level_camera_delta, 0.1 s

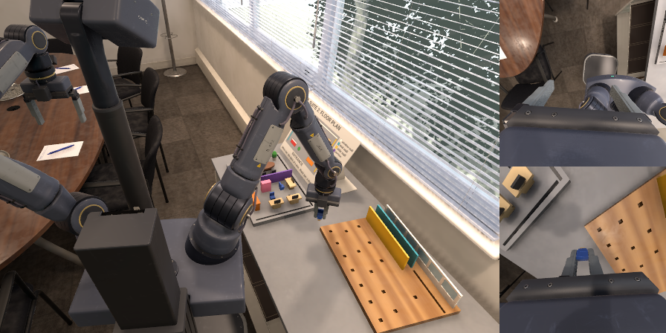R 238 835 779, 0 100 -1, 96 -1 -28, 20. L -558 444 804, 0 100 0, 100 0 8, 110. Base. Camera 958, -1 62 79, 100 2 0

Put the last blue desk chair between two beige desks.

R477499558501474501480 L500500500500500500500
